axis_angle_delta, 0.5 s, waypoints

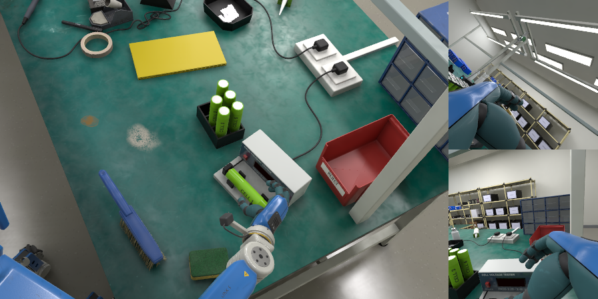R 532 -528 176, 52 58 -62, 82 -55 17, 60, tips 15 9 125, 21 84 126, 4 84 125. L 480 162 305, 61 -78 15, -74 -62 -26, 96, tips 15 12 123, 21 -106 124, 4 -106 125. Base. Camera 51 -614 1104, 50 19 -85, 48 -87 9

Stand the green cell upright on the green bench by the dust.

right position: 3.2 -0.1 -7.0; rotation: -0.63 0.54 0.56 18.3; gripper: 6.0; thumb: 0.0 0.0 0.0; index: 0.0 0.0 0.0; middle: 0.0 0.0 0.0
left position: 0.0 0.0 0.0; rotation: -0.86 -0.30 -0.42 0.1
base: 0.0 -0.1 0.1
